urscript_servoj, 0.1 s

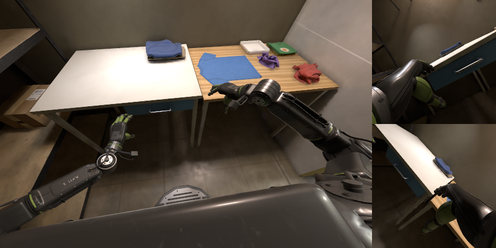R joints 32 59 -32 122 50 -58 23, 488 -218 890, 23 11 -97, 87 41 26, 96, tips 15 -11 123, 21 105 124, 4 105 125, -12 106 122, -28 103 103. L joints 17 57 -60 110 -58 -43 119, 495 224 770, 71 -18 -68, -69 1 -72, 91, tips 15 7 124, 21 -99 126, 4 -100 125, -13 -100 122, -28 -100 105. Torso joints 356. Base. Head -8 55. Camera 92 -10 1313, 57 -8 -82, -14 -99 0
servoj([0.5616, 1.0287, -0.5651, 2.1271, 0.8803, -1.0095, 0.4078]) # right
rq_move(0) # right
set_thumb([0.015, -0.011, 0.123]) # right
set_index([0.021, 0.105, 0.124]) # right
set_middle([0.004, 0.105, 0.125]) # right
set_ring([-0.012, 0.106, 0.122]) # right
set_little([-0.028, 0.103, 0.103]) # right
servoj([0.2908, 0.9949, -1.0403, 1.9225, -1.0194, -0.7554, 2.0784]) # left
rq_move(13) # left
set_thumb([0.015, 0.007, 0.124]) # left
set_index([0.021, -0.099, 0.126]) # left
set_middle([0.004, -0.100, 0.125]) # left
set_ring([-0.013, -0.100, 0.122]) # left
set_little([-0.028, -0.100, 0.105]) # left
set_torso([0.356])
set_base([0.000, 0.000, 0.0000])
set_head([-0.1397, 0.9592])

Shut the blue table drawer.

rq_move(1) # right
set_index([0.021, 0.105, 0.125]) # right
set_middle([0.004, 0.106, 0.125]) # right
set_little([-0.028, 0.104, 0.102]) # right
servoj([0.2951, 1.0452, -1.0360, 1.9761, -0.9661, -0.7419, 2.0445]) # left
rq_move(0) # left
set_thumb([0.015, 0.011, 0.123]) # left
set_index([0.021, -0.104, 0.125]) # left
set_middle([0.004, -0.104, 0.125]) # left
set_ring([-0.013, -0.105, 0.122]) # left
set_little([-0.028, -0.103, 0.103]) # left
set_base([0.000, 0.000, -0.0001])
